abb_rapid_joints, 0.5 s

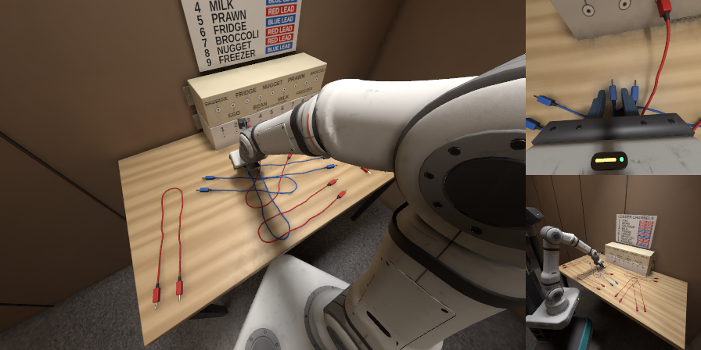R joints -57 9 122 -6 18 9, 348 429 19, 31 41 -86, 80 -60 -1, 29. Torso joints 286. Base. Head 26 52. Camera -8 183 491, 56 27 -78, 43 -90 0
MoveAbsJ [-56.9,8.8,122.3,-5.5,18.1,8.8], vmax, fine, tool0;
g_MoveTo 28.8;
Set_torso [285.9];
Set_base [0.0,0.0,0.0];
Set_head [25.8,51.7];

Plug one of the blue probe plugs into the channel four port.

MoveAbsJ [-56.9,8.8,122.3,-5.5,18.1,8.7], vmax, fine, tool0;
g_MoveTo 0.0;
Set_base [0.2,0.0,0.0];
Set_head [25.7,51.7];
